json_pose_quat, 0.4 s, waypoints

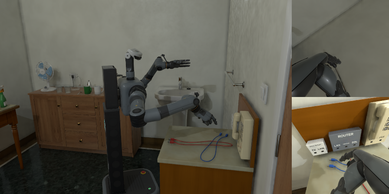R 481 -408 114, 39 51 -77, 58 -78 -23, 69, tips 17 -12 122, 29 103 124, 6 44 75, -13 40 67. L 542 121 447, 58 -81 10, -81 -58 5, 96, tips 17 13 122, 29 -106 123, 6 -107 125, -18 -107 121. Base. Camera -222 -1670 661, 22 94 -26, 97 -23 -3
{"right": {"position": [0.481, -0.408, 0.114], "rotation": [0.204, -0.904, -0.258, -0.274], "gripper": 0.069, "thumb": [0.017, -0.012, 0.122], "index": [0.029, 0.103, 0.124], "middle": [0.006, 0.044, 0.075], "ring": [-0.013, 0.040, 0.067]}, "left": {"position": [0.542, 0.121, 0.447], "rotation": [0.353, 0.605, -0.293, 0.650], "gripper": 0.096, "thumb": [0.017, 0.013, 0.122], "index": [0.029, -0.106, 0.123], "middle": [0.006, -0.107, 0.125], "ring": [-0.018, -0.107, 0.121]}, "base": [0.000, 0.000, 0.000]}

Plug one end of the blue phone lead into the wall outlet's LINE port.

{"right": {"position": [0.541, -0.441, 0.056], "rotation": [0.186, -0.919, -0.206, -0.281], "gripper": 0.044, "thumb": [0.017, 0.006, 0.124], "index": [0.027, 0.083, 0.125]}, "left": {"position": [0.543, 0.120, 0.446]}}
